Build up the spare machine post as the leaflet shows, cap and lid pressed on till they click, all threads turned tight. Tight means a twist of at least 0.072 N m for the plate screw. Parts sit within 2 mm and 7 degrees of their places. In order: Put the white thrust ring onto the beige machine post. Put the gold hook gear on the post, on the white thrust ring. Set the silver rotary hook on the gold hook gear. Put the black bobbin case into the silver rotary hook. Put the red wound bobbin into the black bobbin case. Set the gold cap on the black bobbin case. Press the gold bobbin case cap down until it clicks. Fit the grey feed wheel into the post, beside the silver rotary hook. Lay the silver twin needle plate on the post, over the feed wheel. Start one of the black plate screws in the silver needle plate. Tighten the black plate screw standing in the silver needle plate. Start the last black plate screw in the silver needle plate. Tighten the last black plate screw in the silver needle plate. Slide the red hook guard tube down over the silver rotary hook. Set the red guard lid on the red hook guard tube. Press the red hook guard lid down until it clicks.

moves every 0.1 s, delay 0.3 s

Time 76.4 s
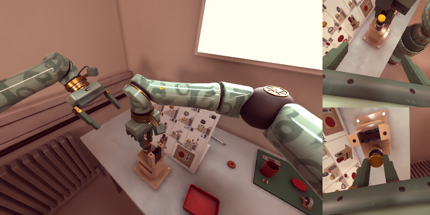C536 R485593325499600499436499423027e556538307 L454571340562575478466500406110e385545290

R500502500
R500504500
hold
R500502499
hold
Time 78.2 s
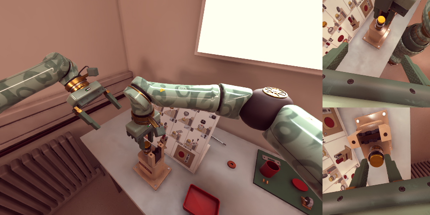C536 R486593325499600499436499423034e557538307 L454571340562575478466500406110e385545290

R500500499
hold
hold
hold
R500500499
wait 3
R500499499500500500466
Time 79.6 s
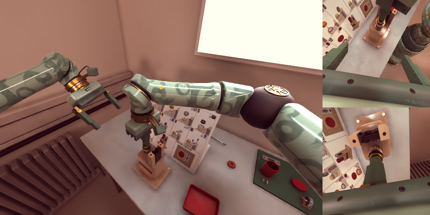C536 R485592325499600499436499423000e556538307 L454571340562575478466500406110e385545290

R500503499
R500504499
R500505500
R500507499
R500509499
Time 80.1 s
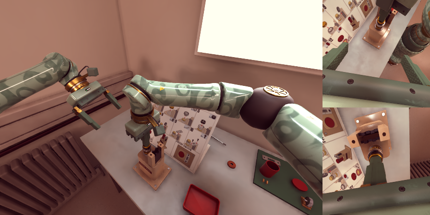C536 R485593325499600499436499423000e556538307 L454571340562575478466500406110e385545290

R500511500
R500512499
hold
R500513499
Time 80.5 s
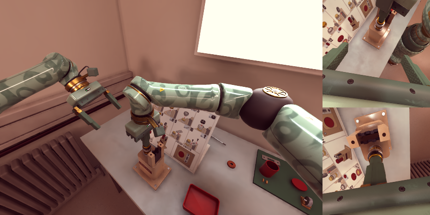C536 R485594325499600500436499423000e556539307 L454571340562575478466500406110e384545290

hold
R500513500499499499500
hold
hold
hold
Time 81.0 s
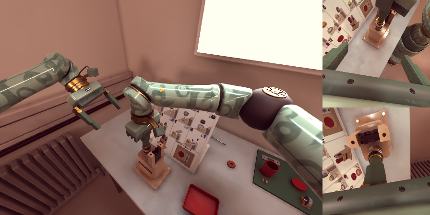C536 R485594325499600500436499423000e556539308 L454571340562575478466500406110e384545291

R501497499
R504482499499499500516
R517474496500495500500
R533477491500490500500
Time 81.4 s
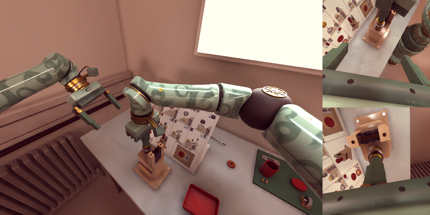C536 R485593325500600499437499423000e556538307 L454571340562575478466500406110e385545290

R546489488500487500500
R551497488500486500500e551500494
R551503487500486500500e551503491
R549505487499486499500
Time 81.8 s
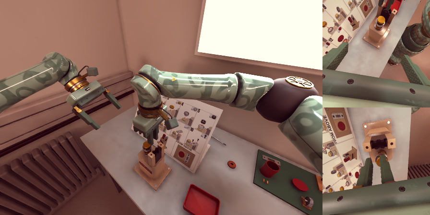C536 R497585322500600500446500416016e568532306 L454571340562575478466500406110e385545290

R547507488499484499500
R547509488499483499500
R549511488500482500500
R552511487500483500500
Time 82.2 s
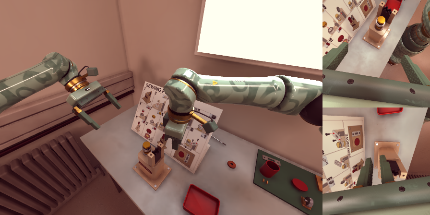C536 R517587317500600500465500406016e588533301 L454571340562575478466500406110e385545290

R553511487500483499500
R553511487499483499500
R553511487499483499500
R553512486500483499500
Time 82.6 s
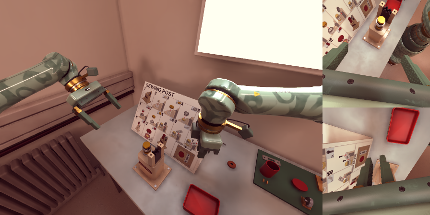C536 R538592312500600500489500401016e608534290 L454571340562575478466500406110e384545290

R553512486500483499500
R553512487500484500500
R553511488500484500500
R553511487499483499500
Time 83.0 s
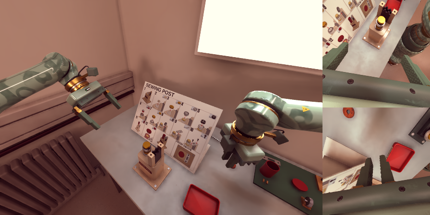C536 R560597307500600500514500401016e624536273 L454571340562575478466500406110e384545290

R553511487499483499500
R554512487500483499500
R554512487500484499500
R553511487500484499500
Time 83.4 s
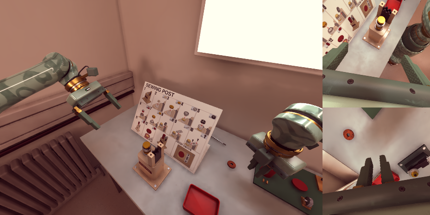C536 R582602302499600500537500407016e635539252 L454571340562575478466500406110e384545290

R553511487499483499500
R554512487499483499500
R553512487500483499500
R549512488500484499500
